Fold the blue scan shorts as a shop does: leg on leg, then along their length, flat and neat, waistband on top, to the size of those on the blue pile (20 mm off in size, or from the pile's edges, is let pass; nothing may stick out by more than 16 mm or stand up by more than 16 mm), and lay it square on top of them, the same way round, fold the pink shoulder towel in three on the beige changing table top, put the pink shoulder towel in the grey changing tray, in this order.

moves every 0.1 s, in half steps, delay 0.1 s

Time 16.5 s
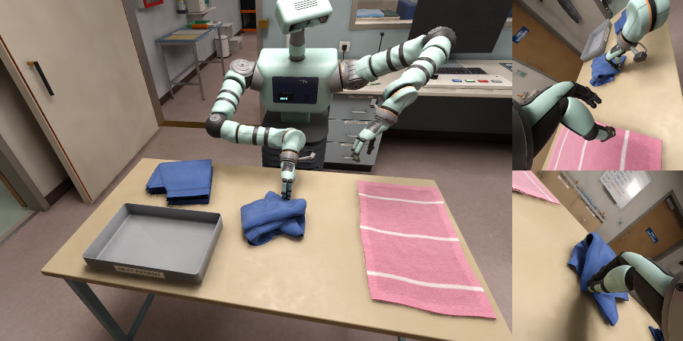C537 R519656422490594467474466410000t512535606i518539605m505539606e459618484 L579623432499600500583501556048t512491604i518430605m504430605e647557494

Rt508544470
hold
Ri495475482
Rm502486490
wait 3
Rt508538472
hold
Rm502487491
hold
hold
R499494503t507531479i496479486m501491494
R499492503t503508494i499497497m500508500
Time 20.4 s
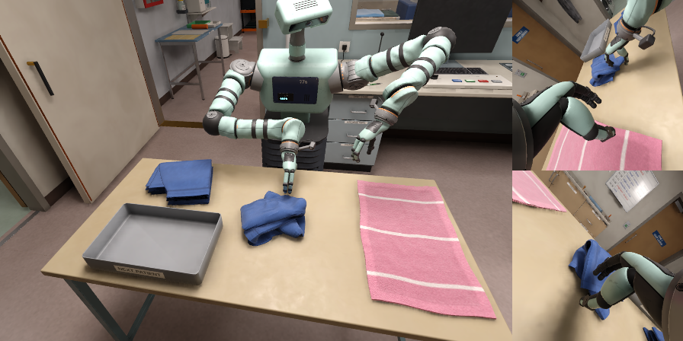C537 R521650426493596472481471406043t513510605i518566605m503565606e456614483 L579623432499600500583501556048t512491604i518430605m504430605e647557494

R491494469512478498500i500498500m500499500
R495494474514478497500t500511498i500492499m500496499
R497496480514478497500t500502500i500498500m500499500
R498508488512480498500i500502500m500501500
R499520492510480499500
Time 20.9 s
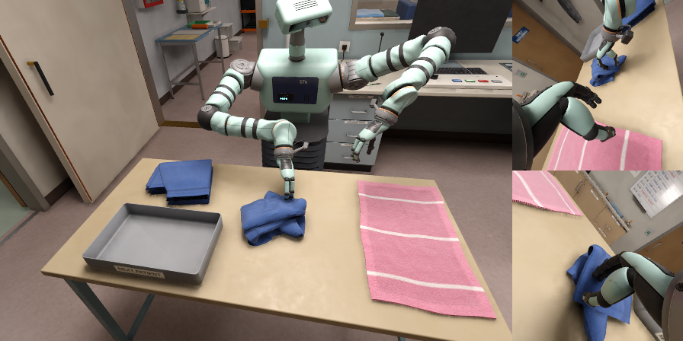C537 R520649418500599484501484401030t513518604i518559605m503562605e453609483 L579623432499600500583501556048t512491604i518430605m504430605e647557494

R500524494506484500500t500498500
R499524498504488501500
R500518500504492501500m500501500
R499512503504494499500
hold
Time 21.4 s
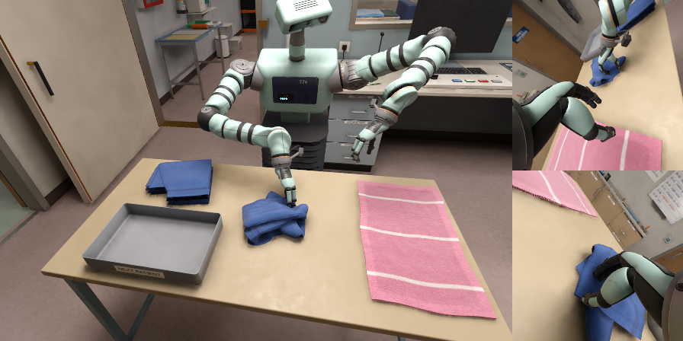C537 R521656417501600491514491401036t513515605i518564605m503563605e453611483 L579623432499600500583501556048t512491604i518430605m504430605e647557494

R499500503500500500500
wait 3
Rm500501501
hold
R499500503
R499502503m500502500
hold
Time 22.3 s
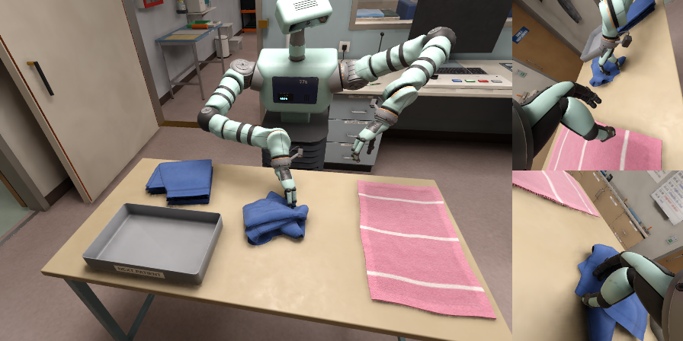C537 R521657417501600491516491402037t513515605i518564605m503564605e453611484 L579623432499600500583501556048t512491604i518430605m504430605e647557494

R498502501
hold
R499500503
hold
R499502503m500501501
R499504503
hold
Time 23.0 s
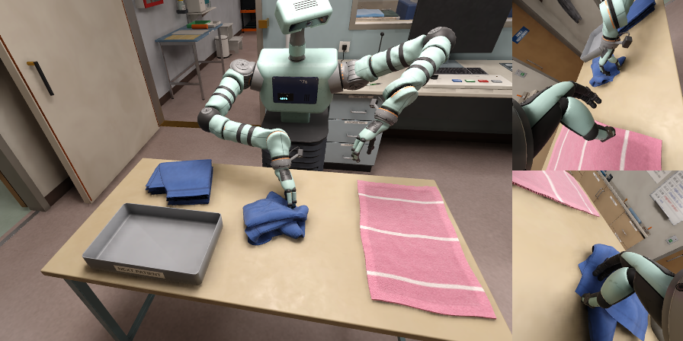C537 R521657417501600491516491402037t513515605i518564605m503564605e453612484 L579623432499600500583501556048t512491604i518430605m504430605e647557494

hold
hold
Rm500501501
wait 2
Rt500505500i500496500m500496501
Ri500495500
R498504501t500505500i500495500m500495500
Rt500505500i500495500m500494500
Rt500505500i500495500
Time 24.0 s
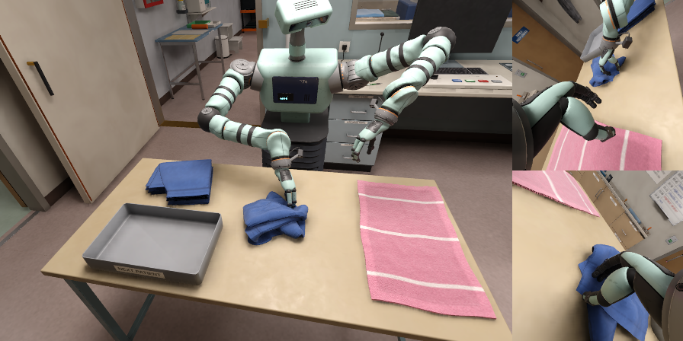C537 R521657416501600491516490402029t513519605i518560605m504562605e453612484 L579623432499600500583501556048t512491604i518430605m504430605e647557494

R498502505t500505500i500495500m500495500
Rt500505500i500495500m500499500
R499504503t500505500i500495500
Rt499505500i500495500m500501500
Rt499506500i500495500
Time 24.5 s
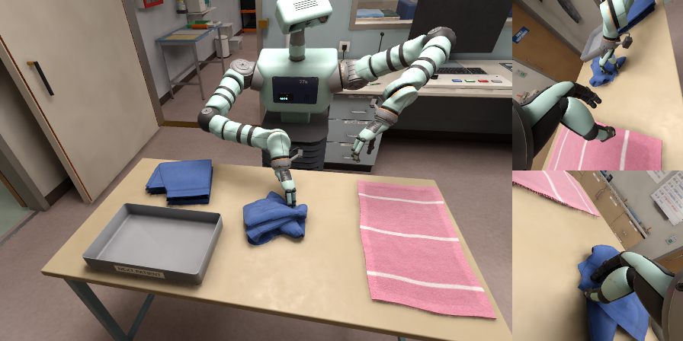C537 R521657417501600491516491402018t513525605i518553605m504559605e453612484 L579623432499600500583501556048t512491604i518430605m504430605e647557494

Rt500506500i500494500
Rt500507499i500493499
Rt500508499i500492499
R499504503t500508499i500492499
Ri499492498
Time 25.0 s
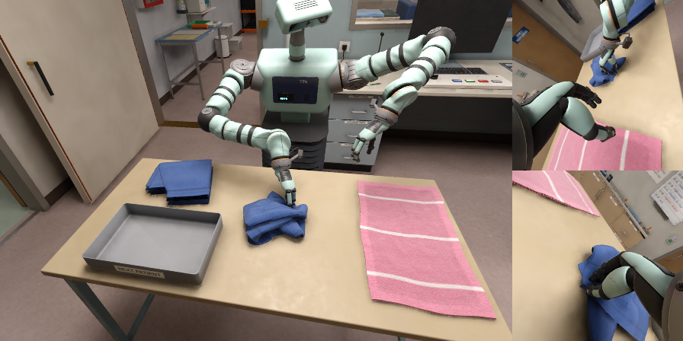C537 R521657417501600491516491402010t512530605i518548606m504559605e453612484 L579623432499600500583501556048t512491604i518430605m504430605e647557494

Rt501507500i499492498
Rt502508497m500499500
Rt504525489i498482492m500493498
Rt507540476i496470483m500486495
Rt508545470i495466479m500484495
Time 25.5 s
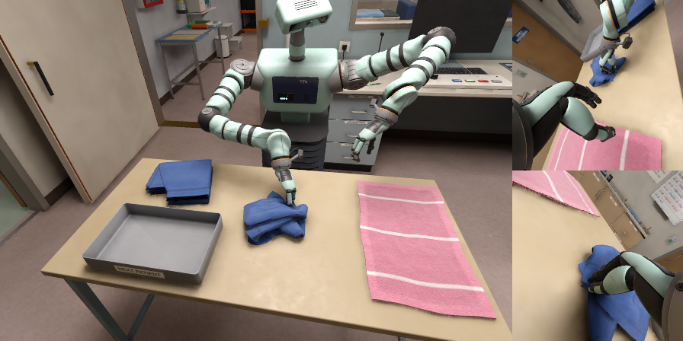C537 R521658417501600491516491402005t511534605i518545606m504558604e453612484 L579623432499600500583501556048t512491604i518430605m504430605e647557494

R496504501
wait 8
R497502503
hold
R498504501t509543470
hold
hold
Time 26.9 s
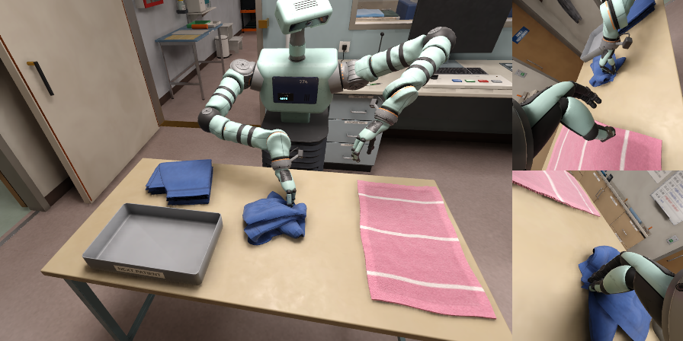C537 R521658417501600491516491402000t511536605i519545606m503552603e453612484 L579623432499600500583501556048t512491604i518430605m504430605e647557494

hold
hold
R497502503
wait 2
R499496503
R498494501
R498488501
R499478503
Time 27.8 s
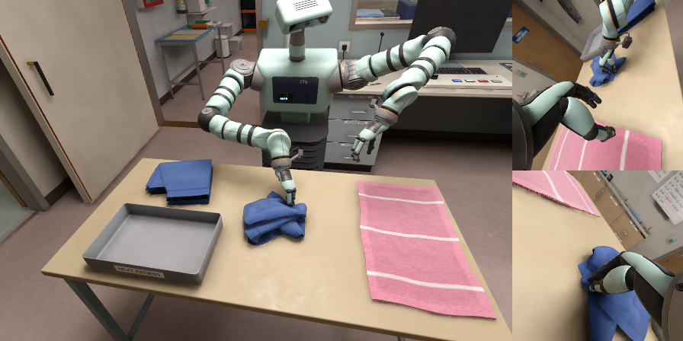C537 R521657417501600491516491402000t511536605i519545606m503552604e453612484 L579623432499600500583501556048t512491604i518430605m504430605e647557494

R498468501
R498460501
R496454499500502500500
R494452496500504500500
R493454492500506500500
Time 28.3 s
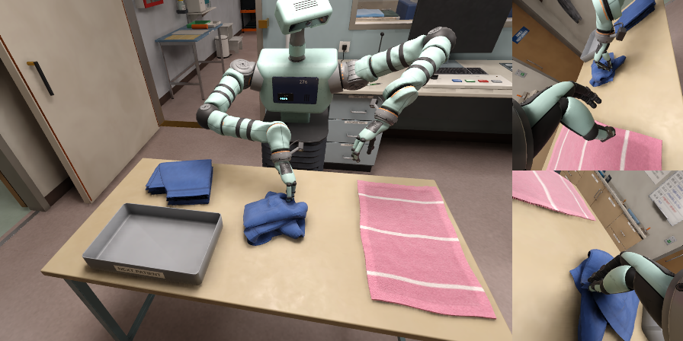C537 R520649416501600491515491402000t511536605i519545606m503552604e452607483 L579623432499600500583501556048t512491604i518430605m504430605e647557494

R492454490500506500500
R492454488500504500500
R489456487500504500500
R487458486500506500500
R488462485500506500500
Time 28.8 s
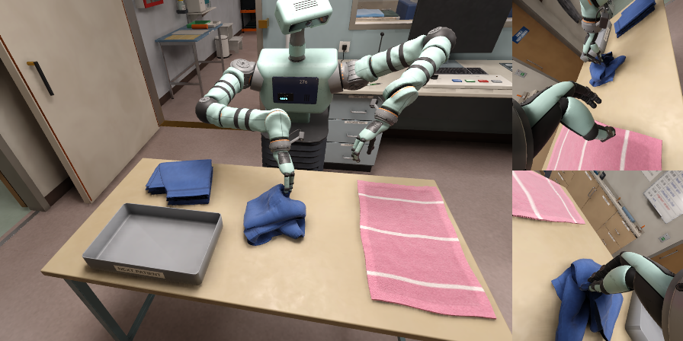C537 R518637412501600492510492401000t511536605i519545606m503552604e453601481 L579623432499600500583501556048t512491604i518430605m504430605e647557494

R490468484
R490476489500502500500
R492482494
R495488498498502501500
hold
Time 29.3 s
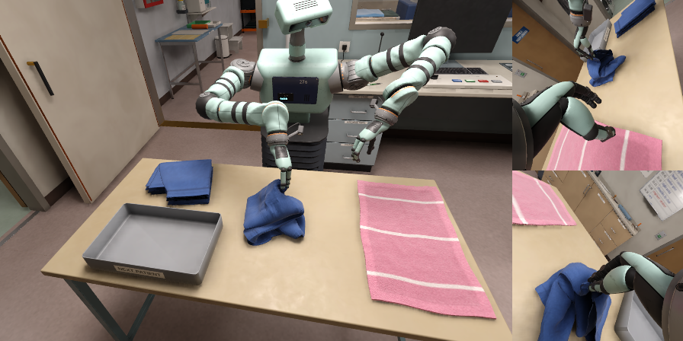C537 R516630408501600492507492401000t511536605i519545606m503552604e454596481 L579623432499600500583501556048t512491604i518430605m504430605e647557494

hold
hold
hold
R499496503
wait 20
R494492502502498499500
R488488502502496499500
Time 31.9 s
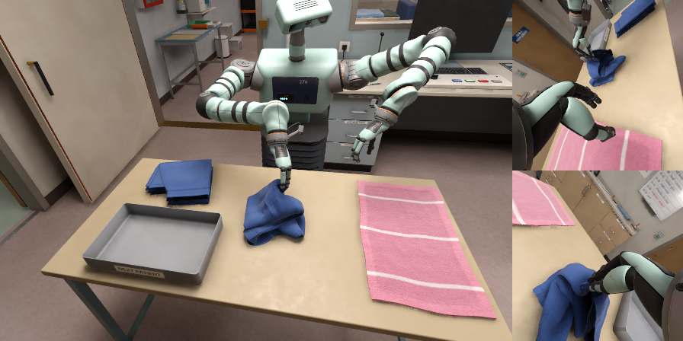C537 R516629408500600492507492401000t511536605i519545606m503552604e455596481 L579623432499600500583501556048t512491604i518430605m504430605e647557494

R480480503502494499500
R471474502502490499500
R460466499504486501500
R449460501505484502500
R441456501505482502500
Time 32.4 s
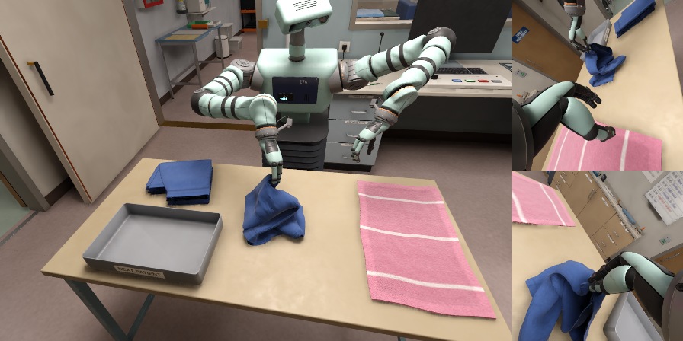C537 R508623407501600495516495401000t511536605i519545606m503552604e450594482 L579623432499600500583501556048t512491604i518430605m504430605e647557494

R435456501506480500500
R431458503506480500500
R431462503504480501500
R430466505503482501500
R431470507501484502500
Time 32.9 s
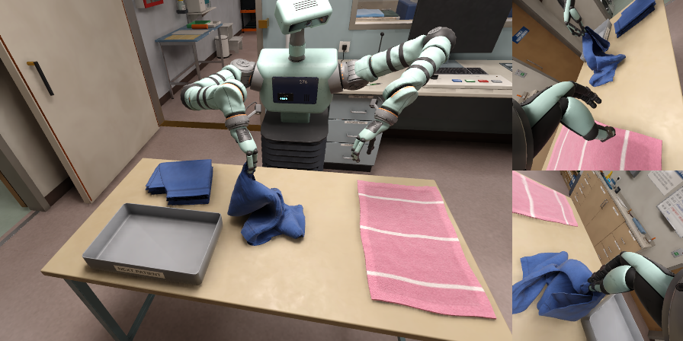C537 R490612408501600500535500406000t511536605i519545606m503552604e441590487 L579623432499600500583501556048t512491604i518430605m504430605e648557494

R433472508500484500500t509543470
R437476509500486500500
R448482508500490500500
R460486507500492500500
R472492505501494502500
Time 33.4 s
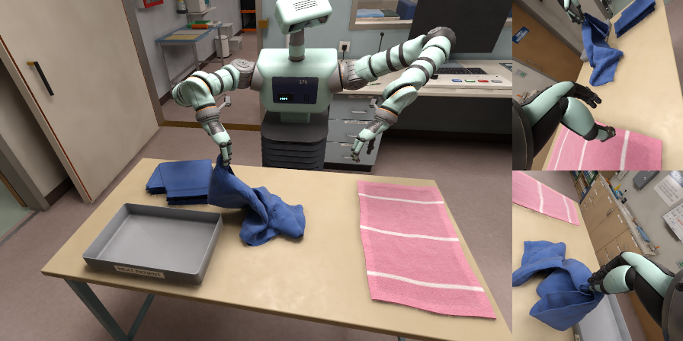C537 R473607409501600500546500411000t511537605i519545606m503552604e434589492 L579623432499600500583501556048t512491604i518430605m504430605e648557494

R484494503
R492494503
hold
hold
hold
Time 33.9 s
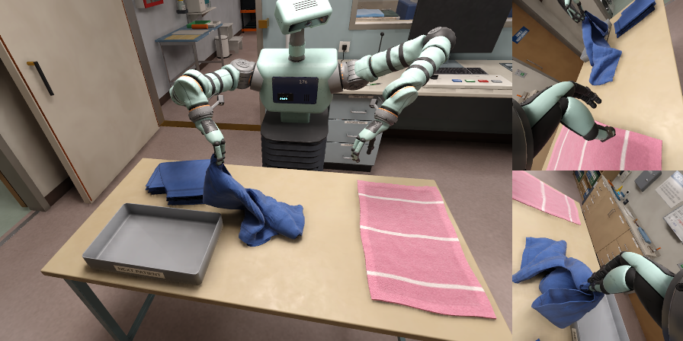C537 R470606409500600500548500412000t511537605i519545606m503552604e433589493 L579623432499600500583501556048t512491604i518430605m504430605e647557494

hold
hold
R501498504
hold
hold
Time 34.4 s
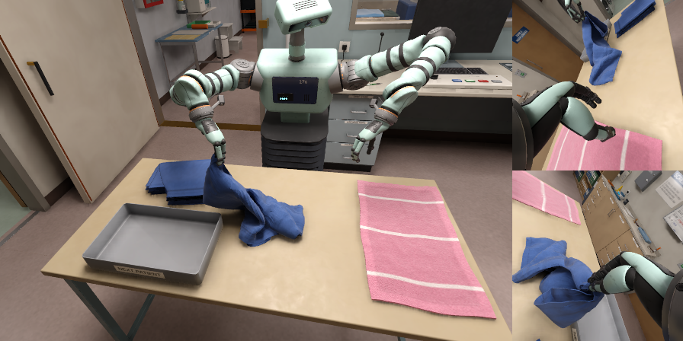C537 R470606409500600500548500412000t511537605i519545606m503552604e433589493 L579623432499600500583501556048t512491604i518430605m504430605e647557494

hold
hold
hold
hold
L505496502
